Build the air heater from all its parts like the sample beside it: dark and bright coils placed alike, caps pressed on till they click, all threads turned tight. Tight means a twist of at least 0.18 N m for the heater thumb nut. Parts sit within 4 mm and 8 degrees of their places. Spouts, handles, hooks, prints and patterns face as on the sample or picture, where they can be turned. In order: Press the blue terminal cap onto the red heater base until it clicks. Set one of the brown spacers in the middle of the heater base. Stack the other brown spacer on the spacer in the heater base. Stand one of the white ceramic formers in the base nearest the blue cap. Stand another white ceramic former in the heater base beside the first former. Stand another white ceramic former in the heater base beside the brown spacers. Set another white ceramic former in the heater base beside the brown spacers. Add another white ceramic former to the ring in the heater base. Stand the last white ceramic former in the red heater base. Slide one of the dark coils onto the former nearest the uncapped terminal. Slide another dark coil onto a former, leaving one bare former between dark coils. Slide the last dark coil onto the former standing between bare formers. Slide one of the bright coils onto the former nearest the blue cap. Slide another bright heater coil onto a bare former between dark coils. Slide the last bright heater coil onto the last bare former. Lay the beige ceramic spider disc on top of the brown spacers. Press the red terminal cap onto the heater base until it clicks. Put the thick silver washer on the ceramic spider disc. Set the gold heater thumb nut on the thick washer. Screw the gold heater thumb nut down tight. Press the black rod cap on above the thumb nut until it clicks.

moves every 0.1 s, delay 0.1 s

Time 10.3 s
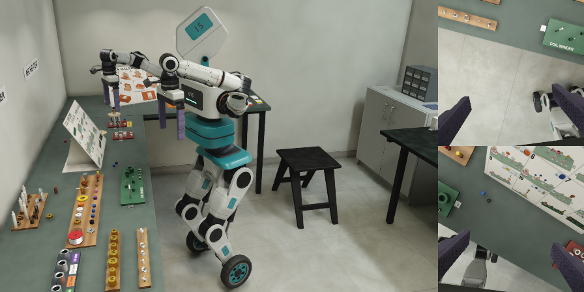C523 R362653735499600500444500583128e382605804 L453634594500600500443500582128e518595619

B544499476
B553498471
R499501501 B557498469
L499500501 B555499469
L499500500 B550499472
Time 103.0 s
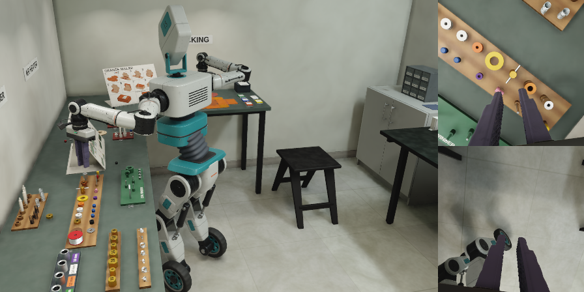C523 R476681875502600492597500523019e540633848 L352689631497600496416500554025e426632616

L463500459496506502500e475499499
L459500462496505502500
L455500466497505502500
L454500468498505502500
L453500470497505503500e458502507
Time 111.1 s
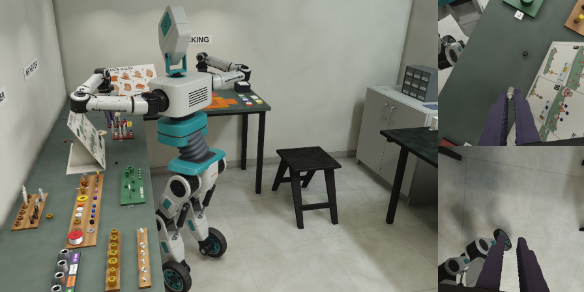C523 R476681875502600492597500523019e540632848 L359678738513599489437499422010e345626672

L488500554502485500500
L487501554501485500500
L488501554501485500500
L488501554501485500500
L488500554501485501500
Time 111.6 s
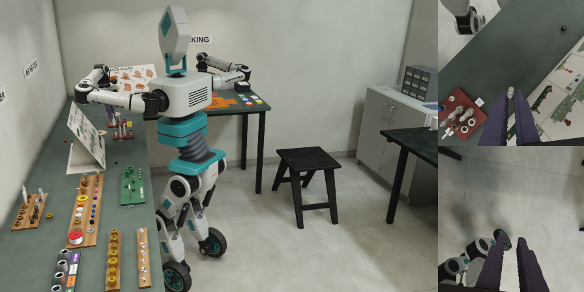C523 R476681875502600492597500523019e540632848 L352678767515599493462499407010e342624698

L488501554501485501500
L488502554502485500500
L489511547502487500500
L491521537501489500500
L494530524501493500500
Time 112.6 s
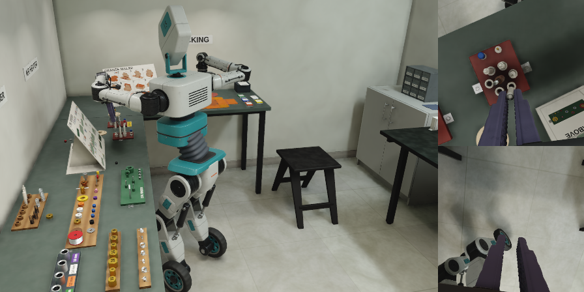C523 R476681875502600492597500523019e540632848 L344700803516599499496500400010e351634730

L500510500
L500505500
hold
hold
L500503500
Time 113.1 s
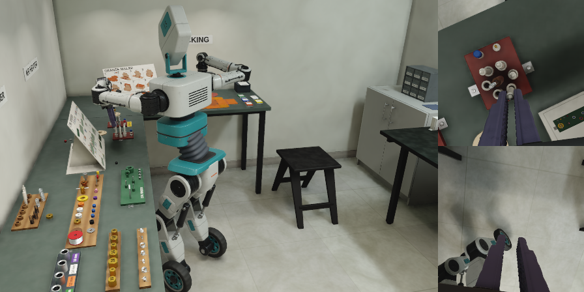C523 R476681875502600492597500523019e540632848 L345704803516599499496500400010e351636730

L500506500
L500508500
L500507500
L500507500
L500507500
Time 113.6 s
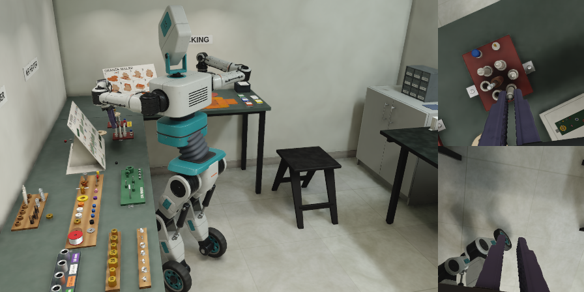C523 R476681875502600492597500523019e540632848 L345707803516599499496500400010e351638730

L500507500
L500506500
hold
hold
hold
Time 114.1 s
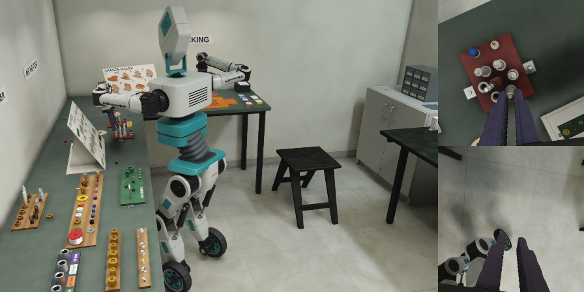C523 R476681875502600492597500523019e540632848 L344710803516599499496500400010e351639730

L500500500500500501506
hold
hold
hold
hold
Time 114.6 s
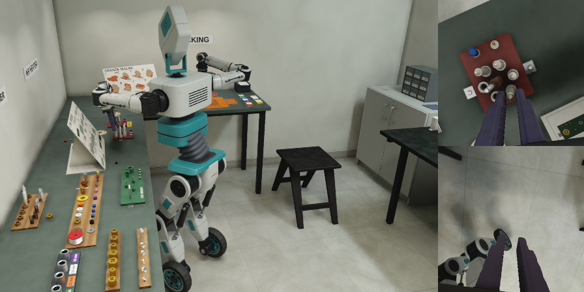C523 R476681875502600492597500523019e540632848 L345710803516599499496500400016e351639730

hold
hold
hold
hold
L500493500
L500485500
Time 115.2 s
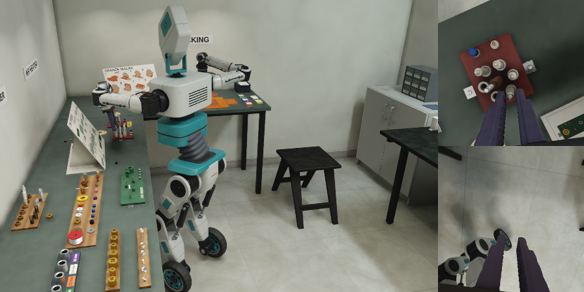C523 R476681875502600492597500523019e540632848 L345710803516599499496500400016e351638730

L500472499
L501462496500501499500
L503458487500504500500
L504462475500508500509
L506475460500513500500
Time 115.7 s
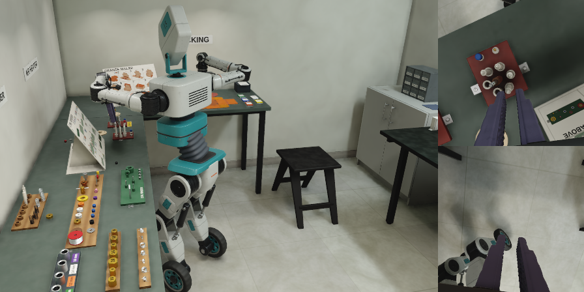C523 R476681875502600492597500523019e540632848 L345692799515599499491500400016e348629724

L508487450499516500500
L508493446499518500500
L508494446499518499500
L509495446499518499500
L509495446500518500500e498497453
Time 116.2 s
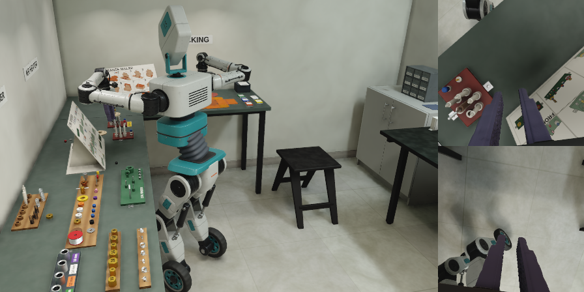C523 R476681875502600492597500523019e540632848 L349685774514599495464500407025e342627703

L508495446500518500500
L508495446499518499500
L508494446499518499500
L508494446499518499500
L508494446499518500500
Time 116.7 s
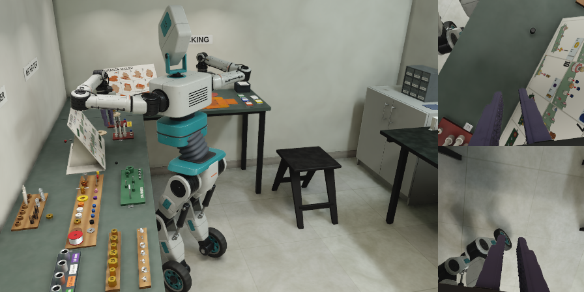C523 R476681875502600492597500523019e540632848 L353682744510599491435500424025e344627676

L508495446499518500500
L507495446499518499500
L506495446499518499500
L503495446500519500500
L499496446500519500500
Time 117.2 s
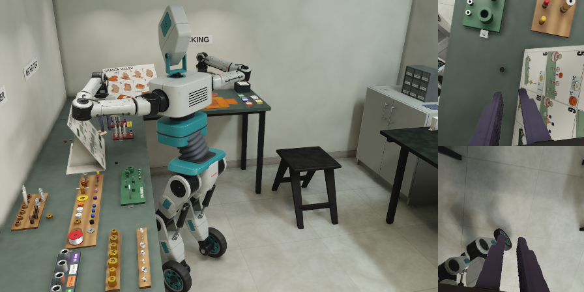C523 R476681875502600492597500523019e540632848 L357679714506599488413500451025e355629649

L495497447499519499500
L491499449499519499500
L486500451500519500500
L483500452500519500500
L480501454500519500500
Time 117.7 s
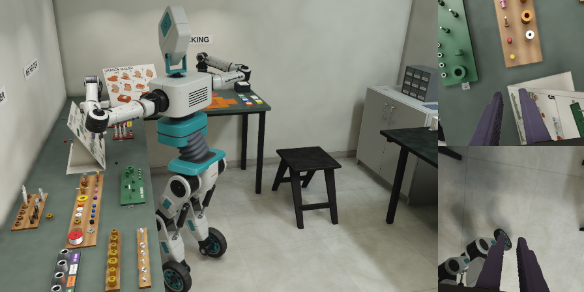C523 R476681875502600492597500523019e540632848 L354678686502599488401500485025e378634627

L476503455500519500500
L473504456500519500500
Re500500499 L470505457500519501500e521491492
Re499500500 L468505458500519501500e517483495
L466505459500519501500e509485498
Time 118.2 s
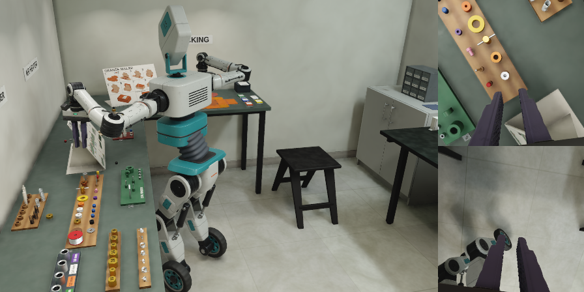C523 R476681875502600492597500523019e540632848 L340679661498599490402500521025e394635619

L463506461500519501500
L461508462500519501500
L460509463500519500500
L459509465500519500500
L458510466500518501500
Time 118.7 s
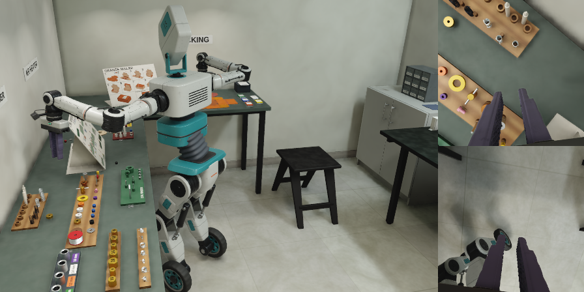C523 R476681875502600492597500523019e540632848 L321683639495600492416500554025e393631620

L457510467500518501500
L457510467500518500500
L459513469500517500500
L470522478499512501500
L482529488499507501500
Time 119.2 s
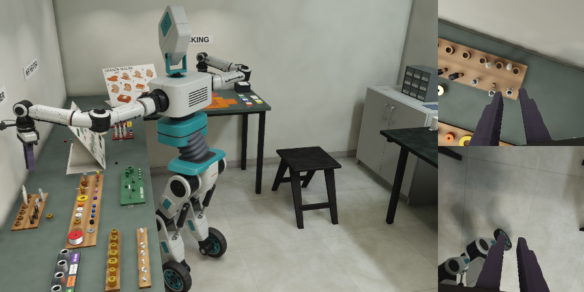C523 R476681875502600492597500523019e540632848 L299688620495600496439500579025e376634628

L491525494
L496517499499501501500
L498509501
L499503501
hold
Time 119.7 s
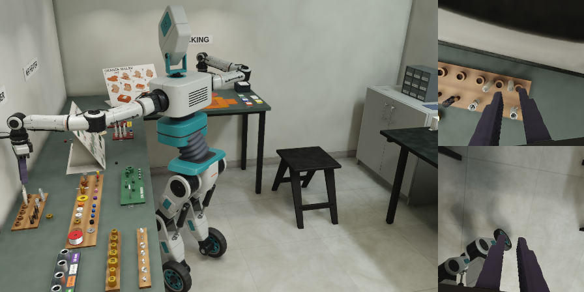C523 R476681875502600492597500523019e540632848 L294699616493600495444500583025e372636631

hold
hold
L500505499
L500511499
L500517499
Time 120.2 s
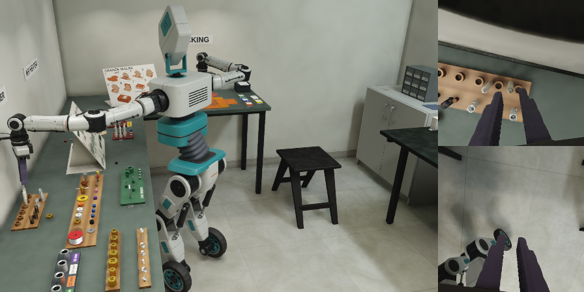C523 R476681875502600492597500523019e540632848 L294702616493600495444500583025e372636631

L500520500
L500517500
L500513500
L500508500
L500504501
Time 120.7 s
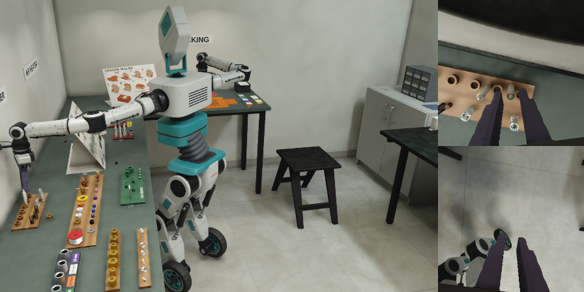C523 R476681875502600492597500523019e540632848 L294710616493600495444500583025e372637631

hold
L500500500
L500500499500500500484
L500500500
hold
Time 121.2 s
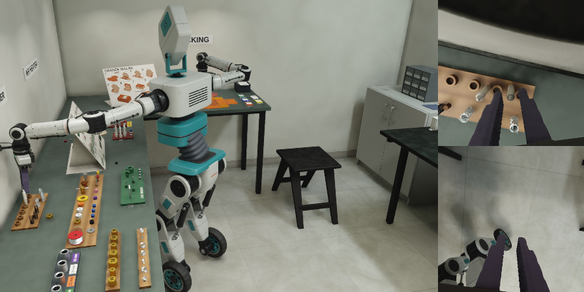C523 R476681875502600492597500523019e540632848 L294710616493600495444500583025e372637631

hold
hold
hold
L500494500
L500485500
L500472500
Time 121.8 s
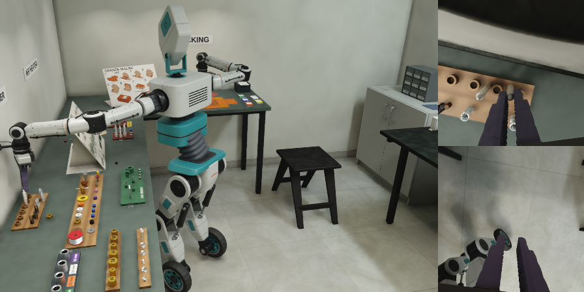C523 R476681875502600492597500523019e540632848 L294708616493600495444500583010e372637631

L500462500
L501455500
L503454502500499499500
L511458510500496499500
L520465518500493500500
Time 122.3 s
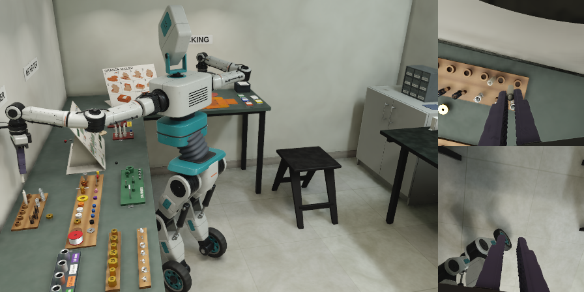C523 R476681875502600492597500523019e540632848 L295686617494600496443500582010e372635631

L531478524500490500500
L538491531500487500500e533497480
L541499536500487499500e533499482
L542501537501487499500e530499486
L541501537502486499500e526500489
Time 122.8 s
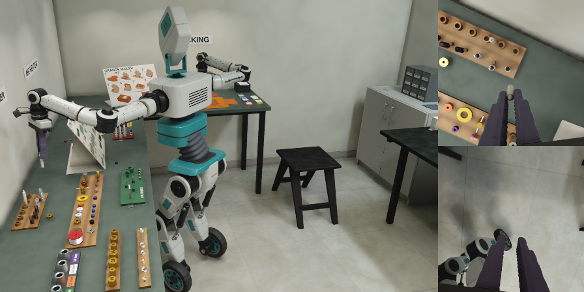C523 R476681875502600492597500523019e540633848 L313677633494600493427500569010e386633623

L540502538502485499500
L538501540501485499500
L537501541501486498500e512489497
L535501543502486498500e507485499
L532501545501485499500
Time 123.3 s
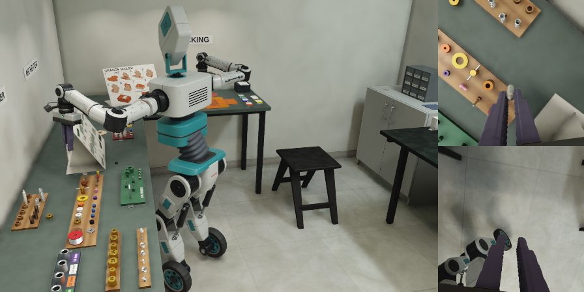C523 R476681875502600492597500523019e540632848 L334677654496600492411500546010e397630619

L529501547501484499500
L527501549502484499500
L525501550502484499500
L522501551501484499500
L519502553501484499500
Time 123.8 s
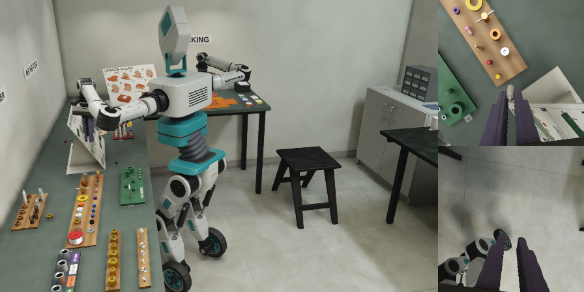C523 R476681875502600492597500523019e540632848 L349677679497600492402499517010e389629621

R500500500 L516502553501484498500
L511500553501484499500
L508500553501484499500e450511546
L504500554501484499500e457502548
L501500554501485500500e464494548
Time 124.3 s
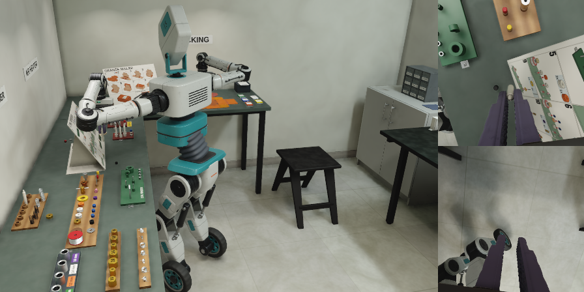C523 R476681875502600492597500523019e540632848 L356678709501600492401500487010e361637641

Re500498499 L498501554501485500500e472486547
L495501553501485500500e478481546
Re500504501 L493500553501485500500e484475543
L493500553501485500500e488474544
L492500553501485500500e491482545
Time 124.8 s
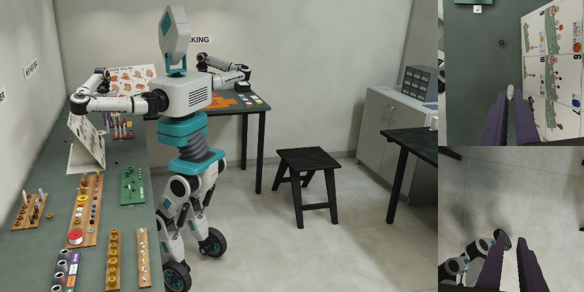C523 R476681875502600492597500523019e540633848 L353678741504600492410500457010e344626673

L491500553501485501500e493490547
L491501553501485501500e496494547
L492501554502486500500
L492501554502486500500
L492501553501485500500
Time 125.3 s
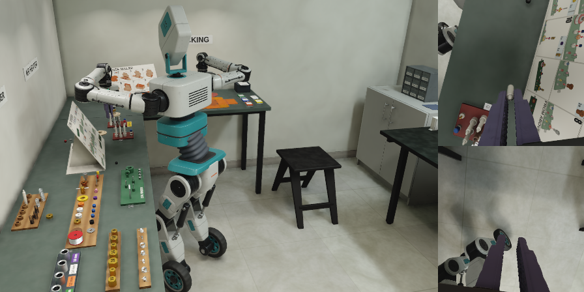C523 R476681875502600492597500523019e540633848 L349678768505600493423500436010e343622695

L492501553501485500500
L492501554501485501500
L491501554501485501500
L491504552501486500500
L493514543501488500500
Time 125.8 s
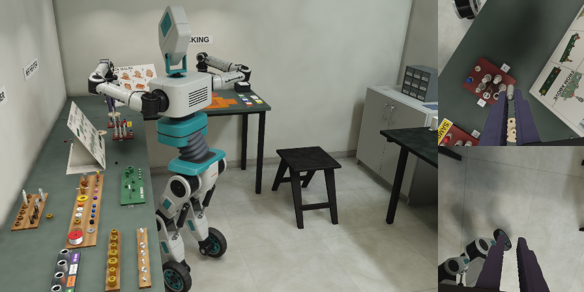C523 R476681875502600492597500523019e540633848 L345678797507600494445499416010e350621724

L494524533501491501500
L495532520502494501500
L497537510
L498538503501499500500
L499535501
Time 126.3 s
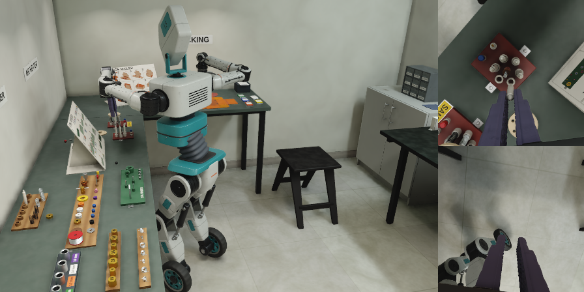C523 R476681875502600492597500523019e540633848 L343693810507600496456500410010e358628740

L499527500
L499517500
L500509500
L500503500
hold
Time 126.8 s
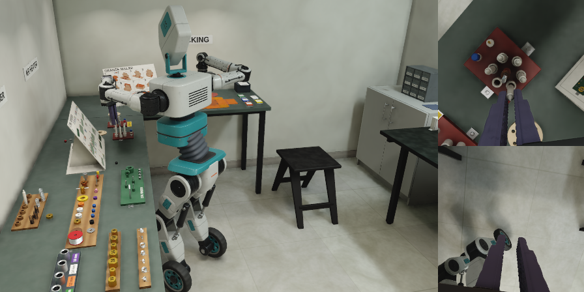C523 R476681875502600492597500523019e540633848 L343704810507600496456500410010e358634740

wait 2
L500504500
L500507500
L500508500
L500508500
L500508500
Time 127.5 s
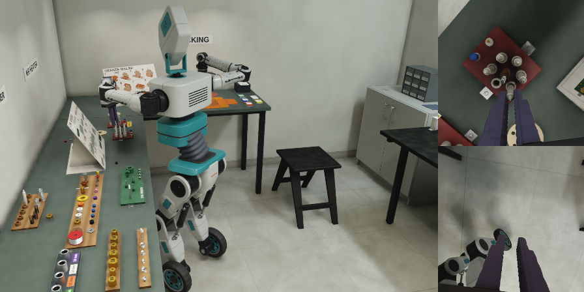C523 R476681875502600492597500523019e540633848 L343706810507600497456500410010e357636740

L500507500
L500506500
L500506500
hold
L500501500
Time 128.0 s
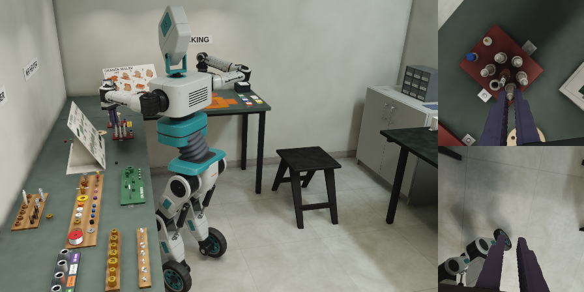C523 R476681875502600492597500523019e540633848 L343710810507600496456500410010e358638740

hold
hold
hold
hold
L500501500
hold
hold
L500501500500500500506
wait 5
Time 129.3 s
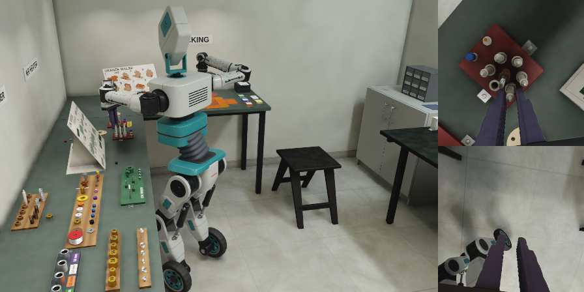C523 R476681875502600492597500523019e540633848 L343711810507600496456500410016e358638740

hold
hold
L500494500
L500485499
L500472499
L499462498500501500500
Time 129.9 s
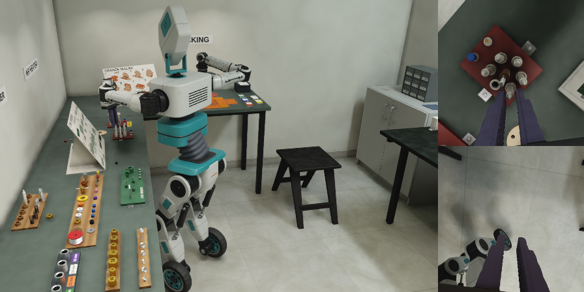C523 R476681875502600492597500523019e540633848 L343708810507600497456500410016e357636740

L497457492500502500500
L495456484500504500509
L491460474500507500500
L488465466499509499500
L486468460499511499500
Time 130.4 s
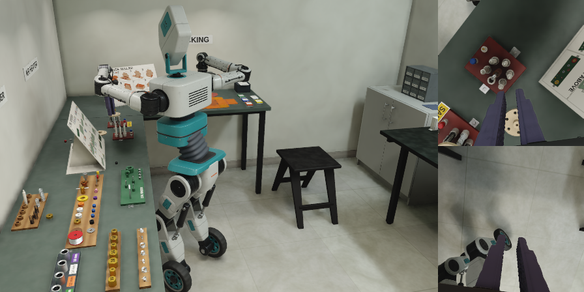C523 R476681875502600492597500523019e540633848 L340685803506600497450500413016e353625732

L486470459500511499500
L486470459500511499500
L485471458499511500500e494480466
L485472458499511500500e497477466
L485473457499511500500e500476466
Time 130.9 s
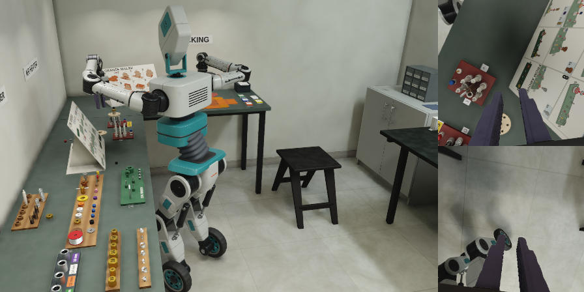C523 R476681875502600492597500523019e540633848 L332668781506600495433500426025e347616712

L483475456499512500500e503475466
L483477456499512499500e505479467
L482480455499512499500e506484467
L481482454499512500500e506487468
L481485453499512500500e507489468
